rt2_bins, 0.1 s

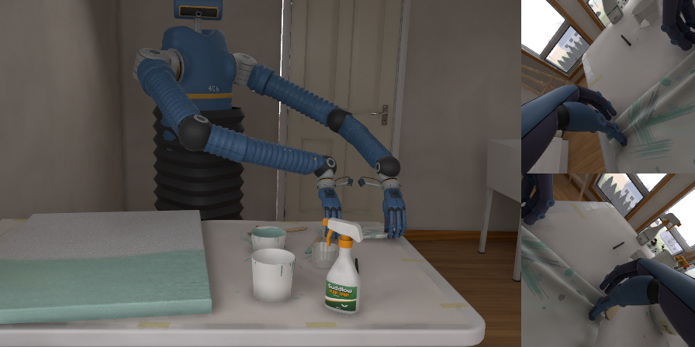R 775 -33 23, 0 0 -100, 76 -66 0, 39, tips 15 13 144, 23 67 142, 6 67 142, -11 68 138. L 908 121 22, 0 0 -100, -76 65 0, 38, tips 15 -14 144, 23 -68 142, 6 -68 142, -10 -68 138. Camera 1716 -1379 567, -68 71 -21, 72 69 2

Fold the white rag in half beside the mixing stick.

0 128 127 129 128 128 128 169 128 128 128 128 128 128 128 128 128 128 128 128 128 127 128 128 128 128 166 128 128 128 128 128 128 128 128 128 128 128 128
